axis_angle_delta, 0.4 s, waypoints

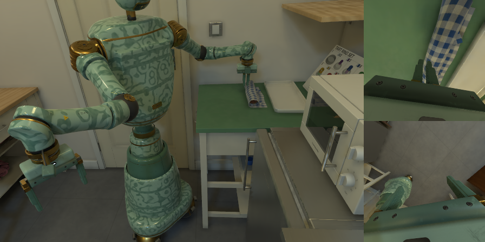R 408 -549 1016, 0 0 -100, 0 -100 0, 110. L 266 604 911, 0 0 -100, 79 61 0, 9. Base. Camera 976 -632 1478, -63 60 -50, 72 70 -7

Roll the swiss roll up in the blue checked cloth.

right position: 0.0 0.0 0.0
left position: -2.5 -1.9 -0.2; rotation: -0.76 0.65 -0.04 0.4; gripper: 1.0
base: 0.0 0.0 0.0
